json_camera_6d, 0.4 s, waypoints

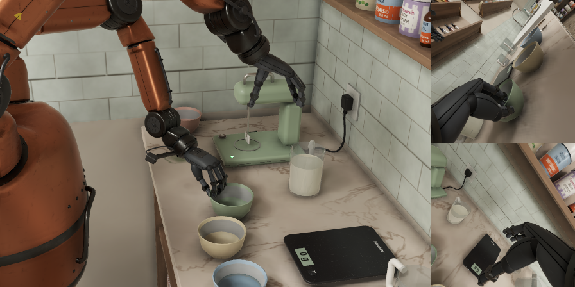R 122 -88 1227, -1 89 46, 98 -8 19, 81, tips 13 -10 103, 18 89 104, 3 90 105, -11 90 102. L -8 118 1450, 29 93 22, -74 7 67, 6, tips 13 -30 105, 18 -49 106, 4 -49 106, -10 -49 103. Camera 1698, 1 -89 -46
{"right": {"position": [0.122, -0.088, 1.227], "rotation": [-0.210, -0.449, 0.868, 0.978, -0.083, 0.193], "gripper": 0.081, "thumb": [0.013, -0.010, 0.103], "index": [0.018, 0.089, 0.104], "middle": [0.003, 0.090, 0.105], "ring": [-0.011, 0.090, 0.102]}, "left": {"position": [-0.008, 0.118, 1.450], "rotation": [-0.611, 0.356, -0.707, -0.738, 0.068, 0.672], "gripper": 0.006, "thumb": [0.013, -0.030, 0.105], "index": [0.018, -0.049, 0.106], "middle": [0.004, -0.049, 0.106], "ring": [-0.010, -0.049, 0.103]}}

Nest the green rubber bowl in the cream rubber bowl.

{"right": {"position": [0.122, -0.088, 1.227], "rotation": [-0.210, -0.449, 0.868, 0.978, -0.084, 0.193], "gripper": 0.081, "thumb": [0.013, -0.010, 0.103], "index": [0.018, 0.089, 0.104], "middle": [0.003, 0.090, 0.105], "ring": [-0.011, 0.090, 0.102]}, "left": {"position": [-0.009, 0.119, 1.450], "rotation": [-0.611, 0.356, -0.707, -0.738, 0.067, 0.671], "gripper": 0.000, "thumb": [0.013, -0.041, 0.102], "index": [0.018, -0.042, 0.104], "middle": [0.004, -0.044, 0.105], "ring": [-0.010, -0.041, 0.103]}}
